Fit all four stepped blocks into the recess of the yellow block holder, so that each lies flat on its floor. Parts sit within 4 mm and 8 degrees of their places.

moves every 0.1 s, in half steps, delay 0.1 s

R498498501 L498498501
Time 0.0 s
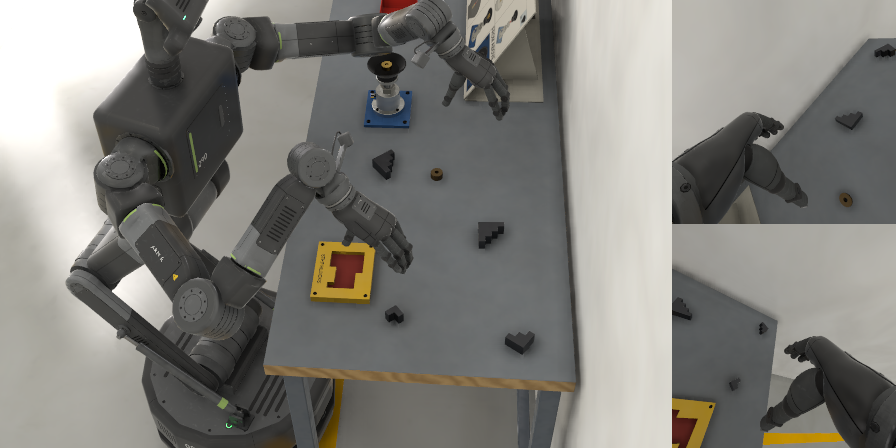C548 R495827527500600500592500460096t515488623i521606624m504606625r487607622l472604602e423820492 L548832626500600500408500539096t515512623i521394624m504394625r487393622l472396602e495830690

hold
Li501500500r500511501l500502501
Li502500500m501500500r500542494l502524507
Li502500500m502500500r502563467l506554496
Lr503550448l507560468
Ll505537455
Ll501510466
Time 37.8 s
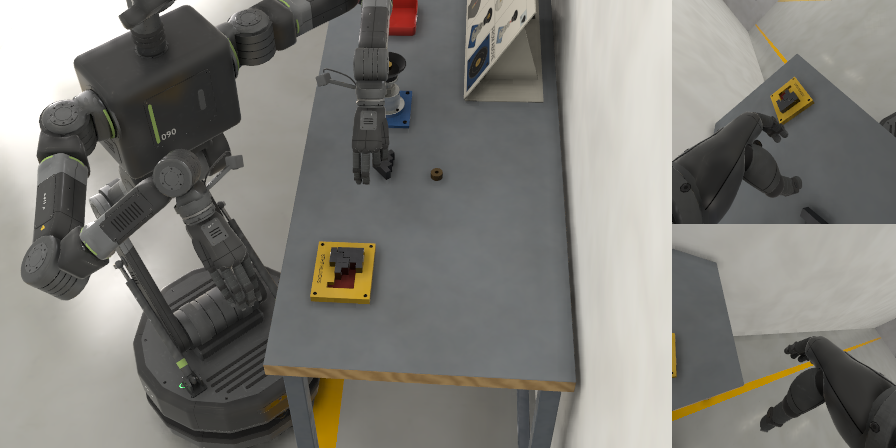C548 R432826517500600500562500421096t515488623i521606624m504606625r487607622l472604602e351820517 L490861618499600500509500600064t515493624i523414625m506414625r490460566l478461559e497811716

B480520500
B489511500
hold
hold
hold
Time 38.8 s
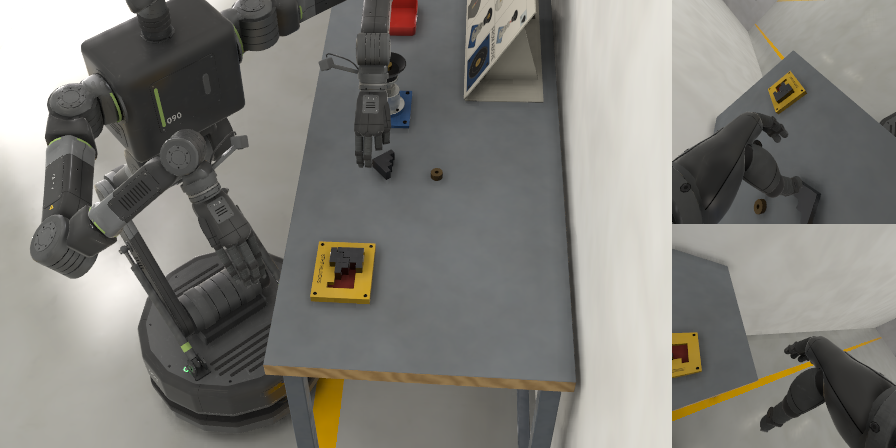C548 R433826527500600500562500421096t515488623i521606624m504606625r487607622l472604602e353820530 L491861628499600500509500600064t515493624i523414625m506414625r490460566l478461559e498811729

L496488478507506504500t500499500
L495478458515514510500i500501500m500501500
L492468432523522517500
L491462413527530522500
L492458392523538525500
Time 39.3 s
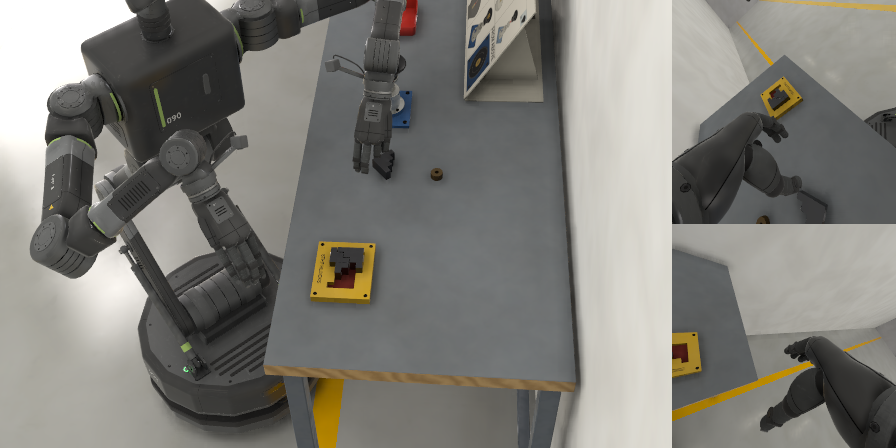C548 R433826526500600500562500421096t515488623i521606624m504606625r487607622l472604602e353820530 L490856617490598515524488596062t515492624i523415625m506414625r490460566l478461559e509810709

L496460385514542527500
L502470392500540529500
L509482411487538530500e507514395
L517498441476532527500
L526512472467528525500
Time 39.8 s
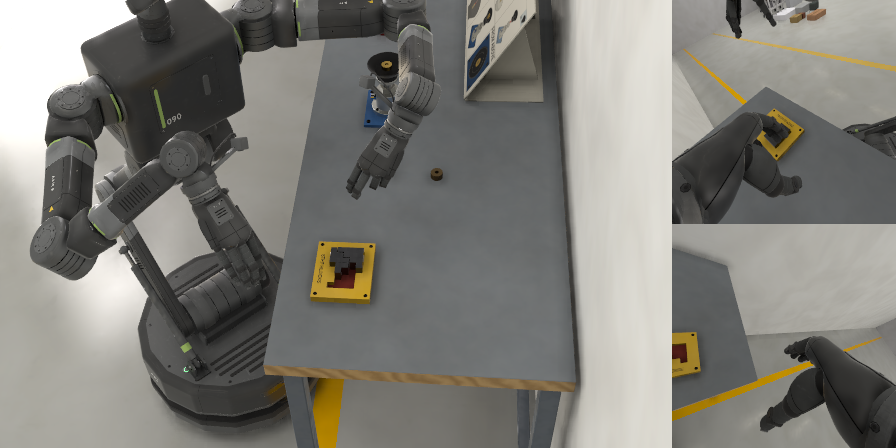C548 R433827526500600500562500421096t515488623i521606624m504606625r487607622l472604602e353820530 L491850593472594519557500582062t515492624i523415625m506414625r490460566l478461559e515812678

L531530516462526521500
L534540555462526512500
L530546589467524501500
L521546610477522490500
L513542619486518479500
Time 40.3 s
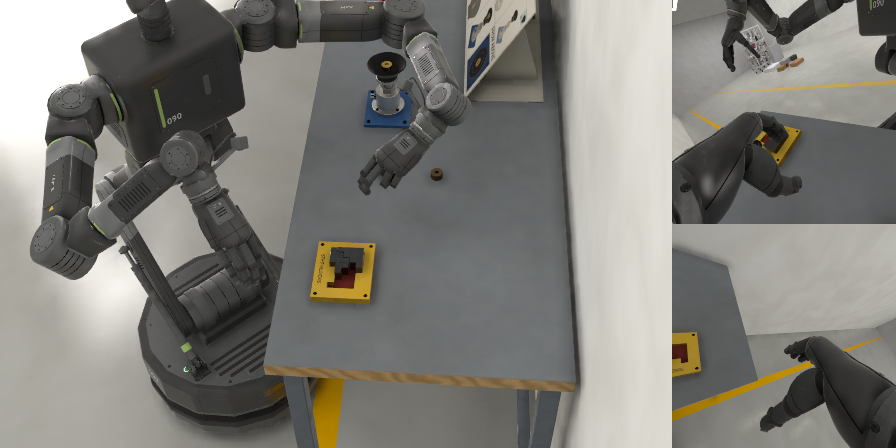C548 R433826526500600500562500421096t515488623i521606624m504606625r487607622l472604602e353820530 L498860606467595499572525564062t515492624i523415625m506414625r490460566l478461559e513820693

L509540618493516473500
L504534609497514472500
L501532597501512473500
L499528581503510474500
L497526567504508476500
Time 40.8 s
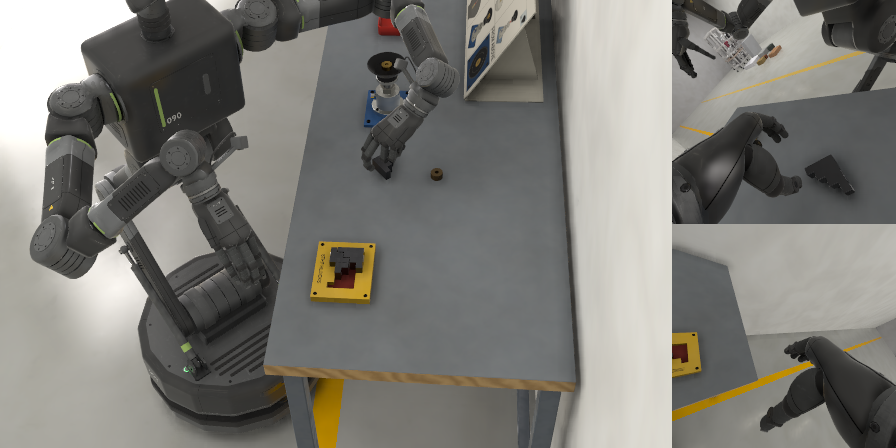C548 R433826526500600500562500421096t515488623i521606624m504606625r487607622l472604602e353820530 L500868630488599498583511555062t515492624i523415625m506414625r490460566l478461559e508817713

L497524551501506481500
L497522534501504487500
L498514517
L498506507501500498500
hold
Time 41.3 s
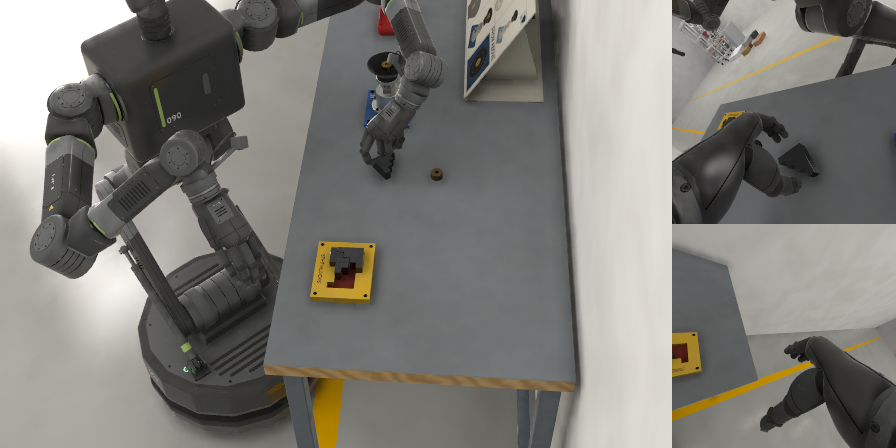C548 R433826526500600500562500421096t515488623i521606624m504606625r487607622l472604602e353820530 L501874640500600500585500552062t515492624i523415625m506414625r490460566l478461559e503814722

hold
hold
L498508499t500494500i500505500m500505500
L498520499
L498526501t500495500i500505500m500505500
L498524501t500496500i500505500m500505500
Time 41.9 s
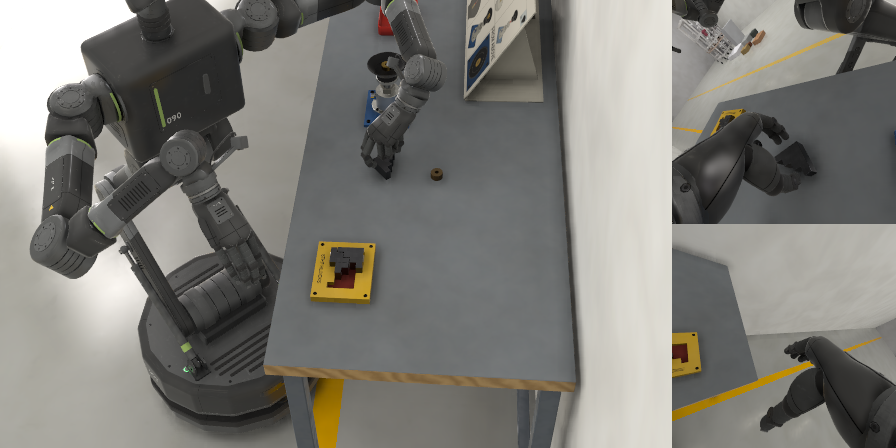C548 R433826526500600500562500421096t515488623i521606624m504606625r487607622l472604602e353820530 L501878640500600500585500553052t515487624i523420625m506419625r490460566l478461559e503814722

L498520499t500496500i500505500m500505500
L498514499t500496500i500505500m500505500
Lt500496500i500505500m500505500
Lt500496500i500505500m500505500
L498498501t500496500i501500500m500505500
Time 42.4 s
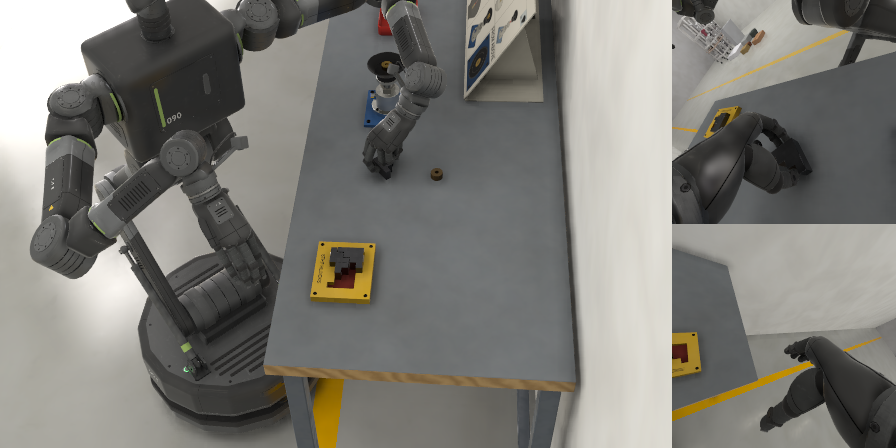C548 R433826526500600500562500421096t515488623i521606624m504606625r487607622l472604602e353820530 L501881640500600500585500552039t515481624i524427626m506427625r490460566l478461559e504815721

Lt500501500i500501500m501500500
R498498501 Lt500490499i499506499m500504499r500500499l501499499
Lt501480495i499512497m500510496r500500497l501499498
Lt502472492i498516496m499514495l501500497
Lr500500497l501500497
Lt503473492i498516496m499514495r500500497
Lr500500497l500500498
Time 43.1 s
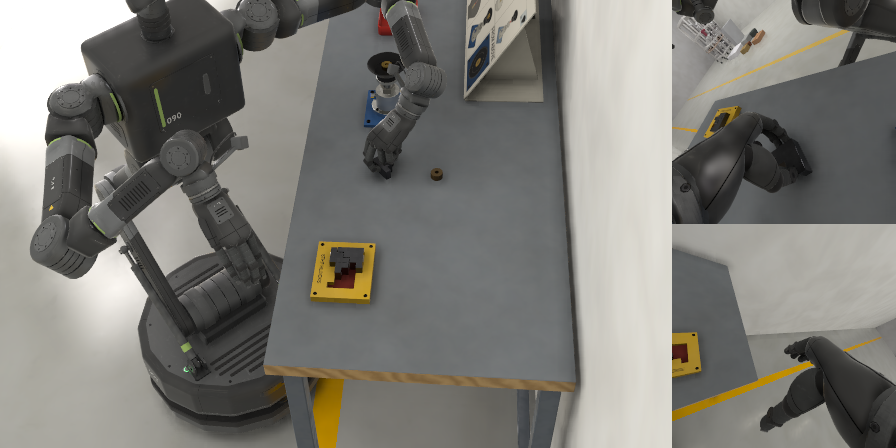C548 R433826526500600500562500421096t515488623i521606624m504606625r487607622l472604602e353820530 L501881640500600500585500553035t515478624i523428625m506428625r490460562l479461555e504815721

Lt503473492r500500497l500500498
hold
Lr500499497l500499498
L499482498
L500458494500498500500
L510432475500486500500r500499499l500499499
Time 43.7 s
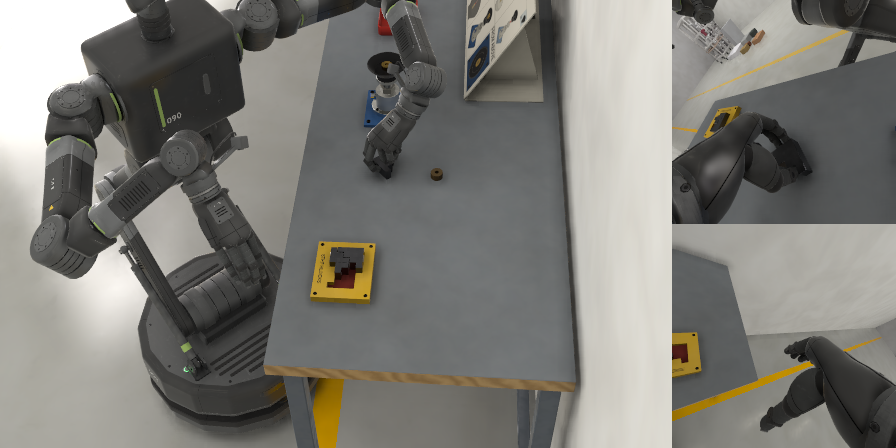C548 R433826526500600500562500421096t515488623i521606624m504606625r487607622l472604602e353820530 L501881640500600500585500552035t515479624i523428625m506428625r490459558l479460552e504815721

L523420446500468500500
L532422419499454498500e521498461
L536430401501444498500m500514496r499499499l500499499e524500452
L533438394501440498500e526498443
L529444391499438496500
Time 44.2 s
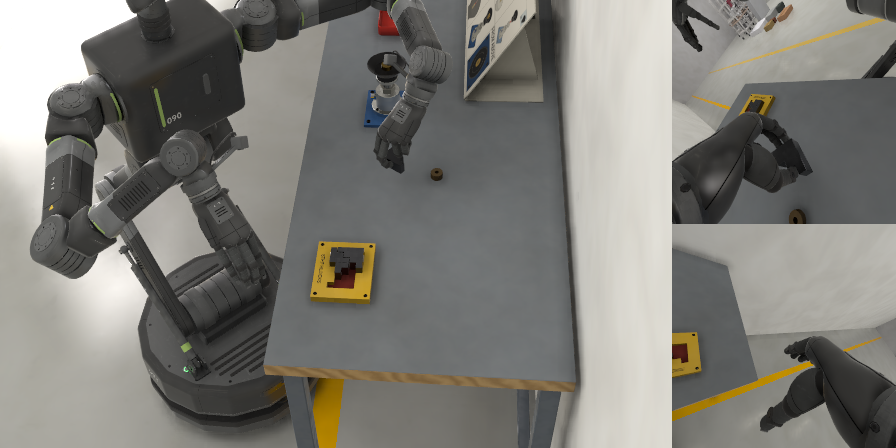C548 R433826526500600500562500421096t515488623i521606624m504606625r487607622l472604602e353820530 L508863623501600501563499578035t515479624i523428625m506429625r490458556l478458551e508814712

L520448391499438496500
L510452392499440496500
L501456390499440496500
L496460391501438496500
L486464394501438496500e513478401
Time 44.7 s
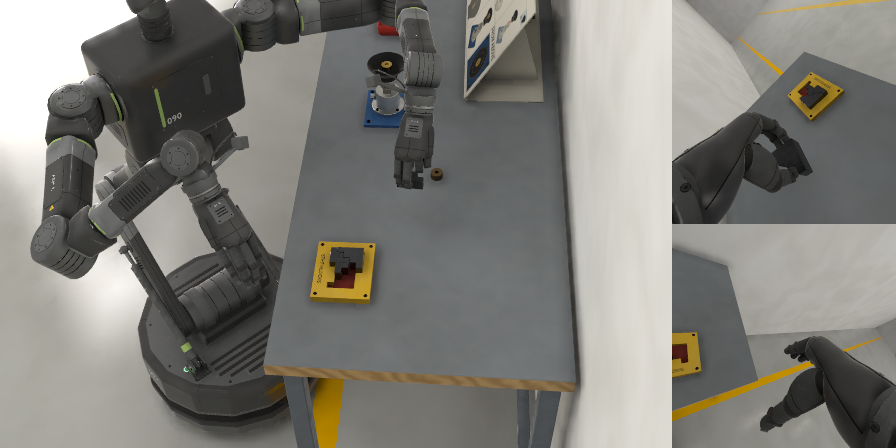C548 R433826526500600500562500421096t515488623i521606624m504606625r487607622l472604602e353820530 L513852598502600502520497598035t515479624i523428625m506429625r489458556l478458551e513814697

L476468397501438496500
L467474401501440496500
L460482407501438496500
L454490415501438496500
L448498423503438497500
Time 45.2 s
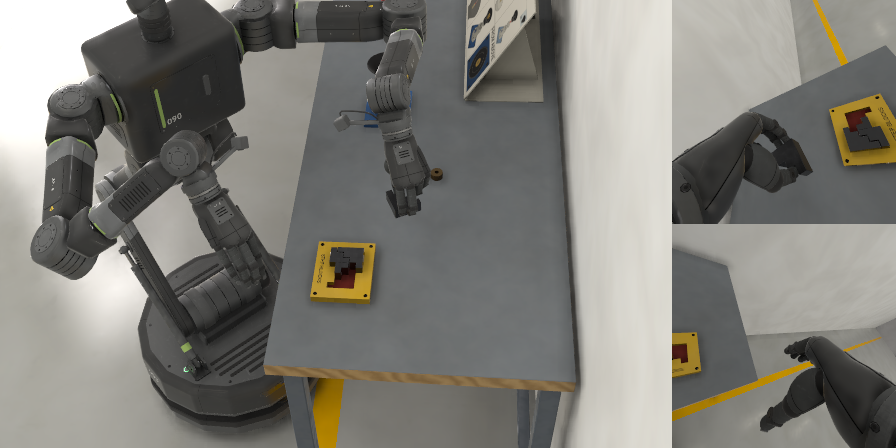C548 R433826526500600500562500421096t515488623i521606624m504606625r487607622l472604602e353820530 L507846573502600506468495595035t515479624i523428625m506429625r489458556l478458551e514809670

L442508433503440497500e464484383
L437518442503440497500e458492391
L436530455501440498500e452498397
L435540466502438499500
L440548479502442499500
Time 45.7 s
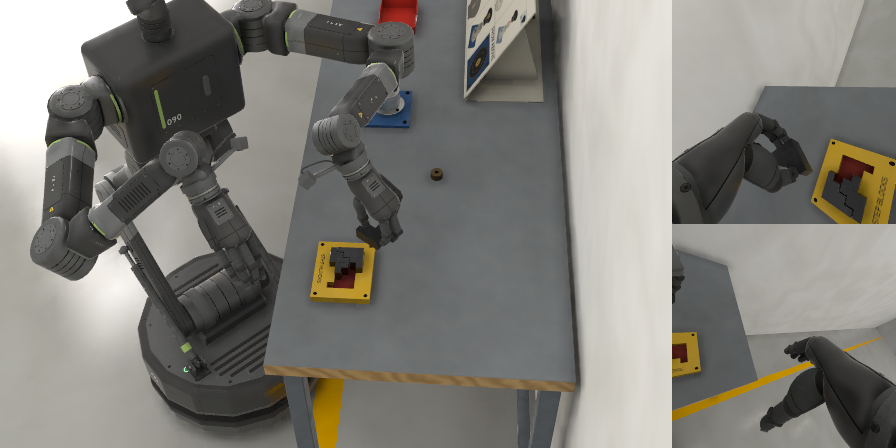C548 R433826526500600500562500421096t515488623i521606624m504606625r487607622l472604602e353820530 L493850557500600509425494565035t515479624i523428625m506429625r489458556l478458551e505806642

L444556490502446499500
L452556498502452499500
L462556504502460499500
L471550508502468501500
L480542510501478502500
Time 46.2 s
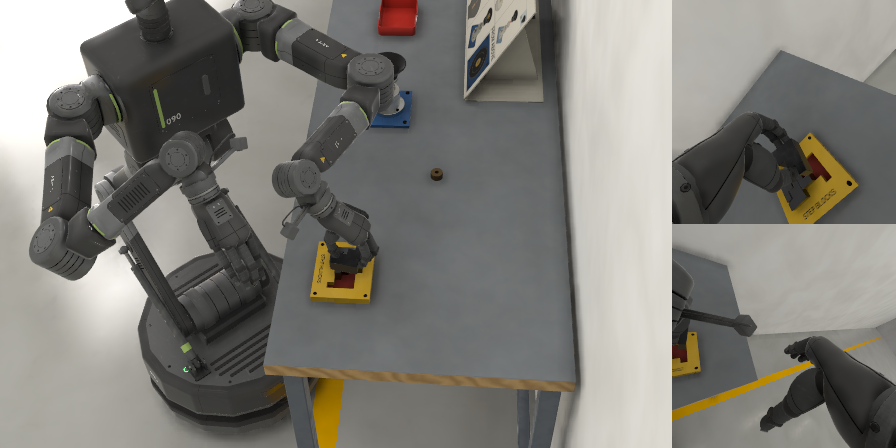C548 R433827526500600500562500421096t515488623i521606624m504606625r487607622l472604602e353820530 L480864553496599510404493526035t515479624i523428625m506429625r489458556l478458551e494813626

L489528507500486500500
L495516505
hold
hold
hold
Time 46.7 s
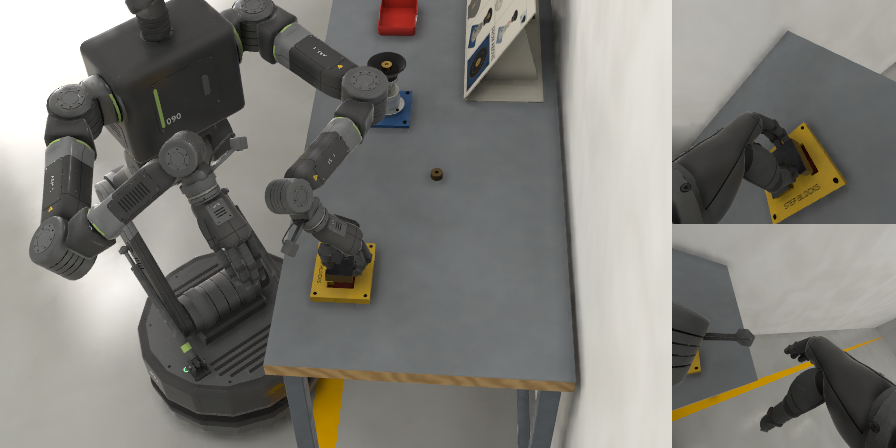C548 R433826526500600500562500421096t515488623i521606624m504606625r487607622l472604602e353820530 L477872554494599510401493515035t515479624i523428625m506429625r489458556l478458551e492818624

hold
hold
L501496504
Lt501472492i499515497r500499500
L501496504
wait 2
L501498504501500502500
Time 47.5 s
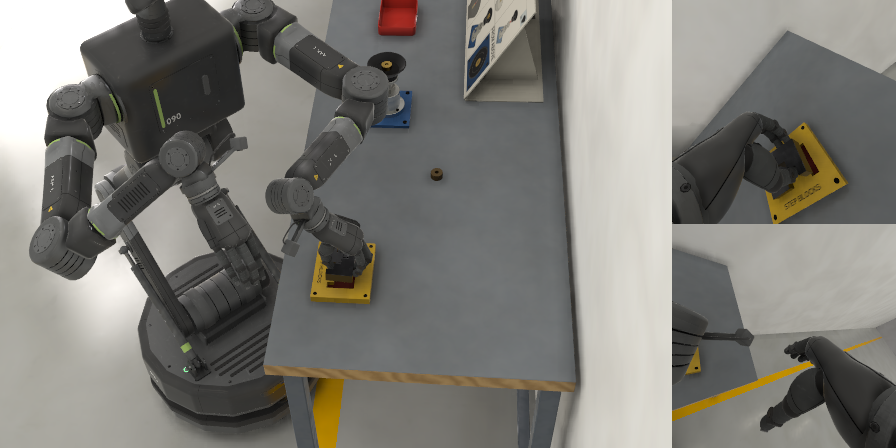C548 R433827526500600500562500421096t515488623i521606624m504606625r487607622l472604602e353820530 L478872555494599510401493515035t515479624i524428626m506428625r490457556l478458551e492818624

L503502503501498504500
L505506503e502498499
L502506501
L501506502
L499504504
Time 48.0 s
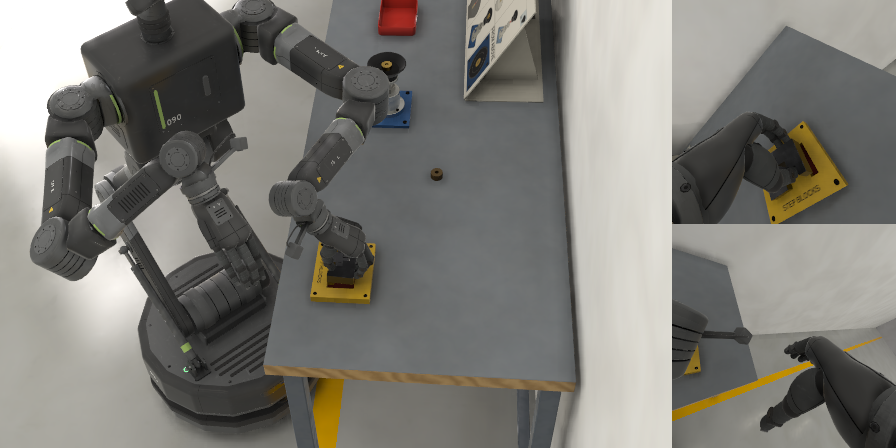C548 R433827526500600500562500421096t515488623i521606624m504606625r487607622l472604602e353820530 L478874555492599511401491514035t515479624i524428626m506428625r490457556l478458551e492819624

L498504507
L500506506
L499506504
L499506504t503472491
L501502502
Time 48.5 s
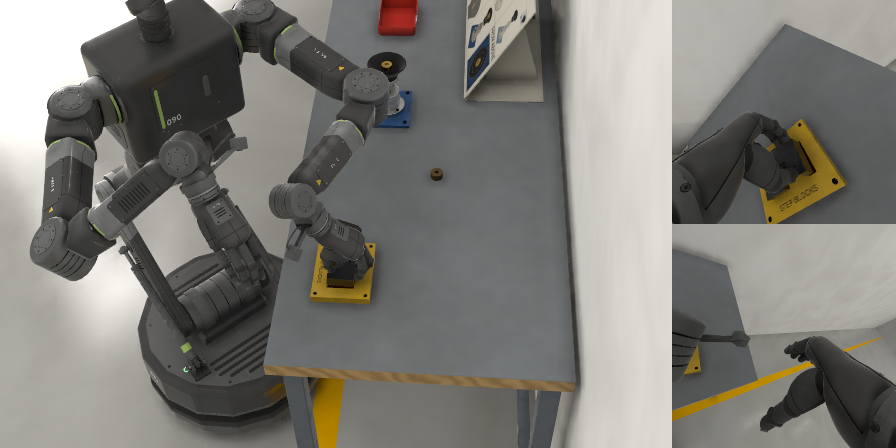C548 R433827526500600500562500421096t515488623i521606624m504606625r487607622l472604602e353820530 L478876555493599510401491514035t515479624i524428626m506428625r490457556l478458551e492820625

L502500499
L504498499
L502500501
L501504504495500497500
L498506507487500491500
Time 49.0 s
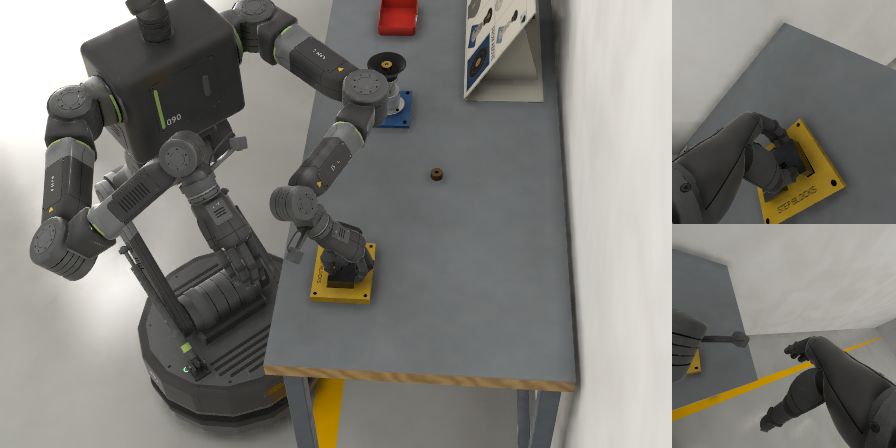C548 R433826526500600500562500421096t515488623i521606624m504606625r487607622l472604602e353820530 L478878555493599510401492514035t515479624i524428626m506429625r490457556l478458551e492821625

L496504509484500488500
L496504507
L497504505495500497500
hold
hold
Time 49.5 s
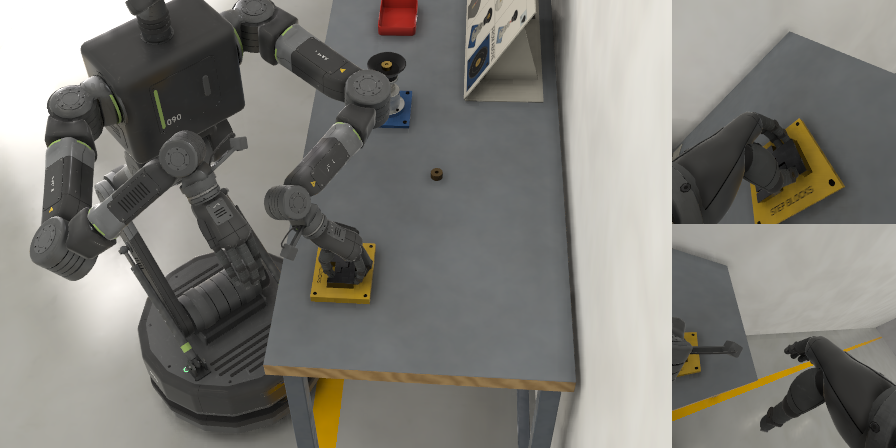C548 R433827526500600500562500421096t515488623i521606624m504606625r487607622l472604602e353820530 L478879556499600502401498515035t515479624i524428626m506429625r490457556l478458551e493822626

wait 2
L501498502t502479494i499511497m499511496
Lt500493499i500504499m500504499
L501494502t500501500i500499500m500499500
L499490502i500498500m500498500
L499472502t500501500i500498500m500498500
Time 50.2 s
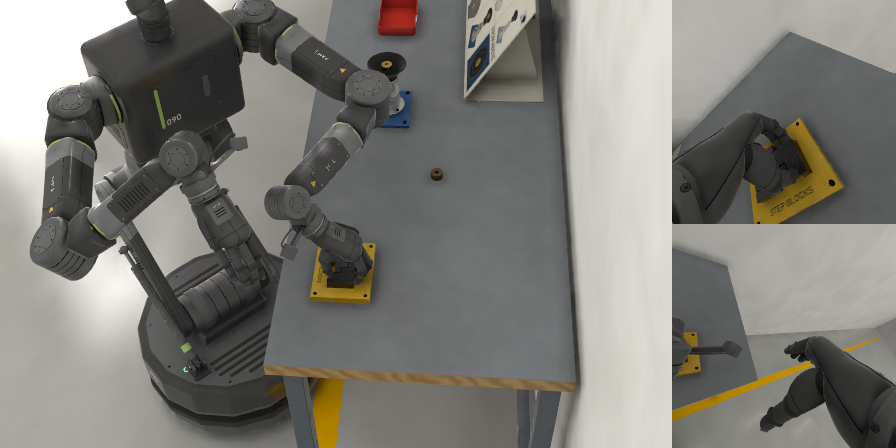C548 R433826526500600500562500421096t515488623i521606624m504606625r487607622l472604602e353820530 L478879556499600502401498515038t515481624i524428626m506428626r490457556l478458551e493822626

L501450504t500501500i500498500m500498500
L507428504t500505500i500495500m500495500r500501501l500501501e507454502
L516416504t500509500i500490500m500490500r500500503e509430504
L533420506t500513500i500487500m500486500r500501504l500501504e514430513
L550434509t500512500i500488500m500487500r500503504l501502506
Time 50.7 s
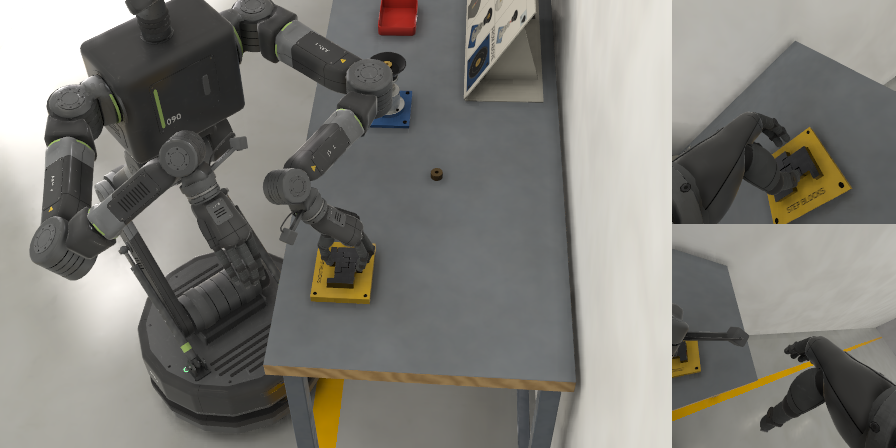C548 R433826526500600500562500421096t515488623i521606624m504606625r487607622l472604602e353820530 L479867556499600502401498515050t515486624i524421626m506421626r490458557l478459552e495814627

L560450509r500502504
L558466509r500502504l500500503
L550476507r500500502l500500502
L537482507r500500502
L520488505r500500502l501500501
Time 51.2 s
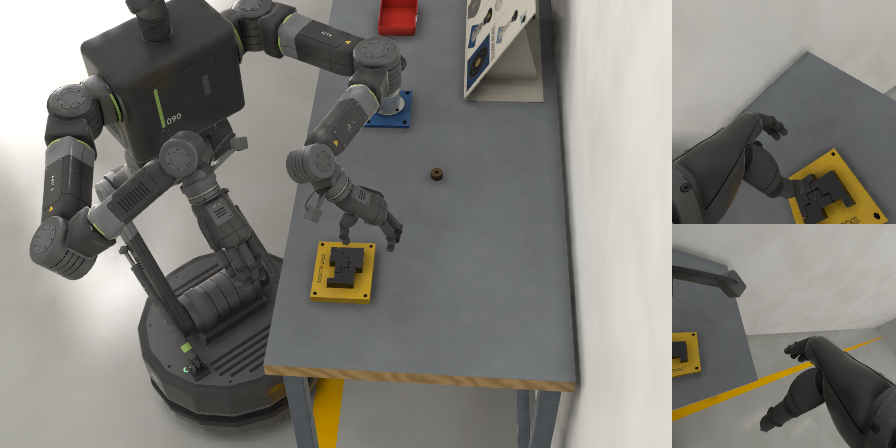C548 R433827526500600500562500421096t515488623i521606624m504606625r487607622l472604602e353820530 L493855557498600502401498515074t515498624i524409626m506409626r490460564l478460558e500806634

L509492504r500500502l501500501
Lr500499501
hold
hold
hold
